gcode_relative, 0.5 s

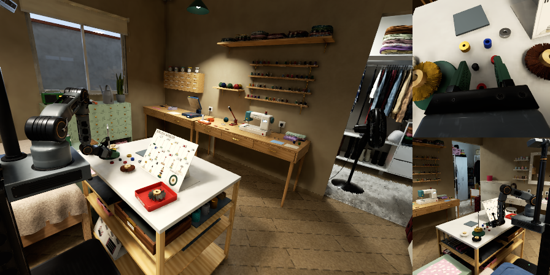R 436 244 855, 91 -7 -40, -8 -100 0, 48. Base. Camera -70 -1037 1428, 72 62 -31, 67 -74 8

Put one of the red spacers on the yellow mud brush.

G91 G1 X19.1 Y-31.0 Z-17.5 A0.0 B0.3 C0.0 S48.4
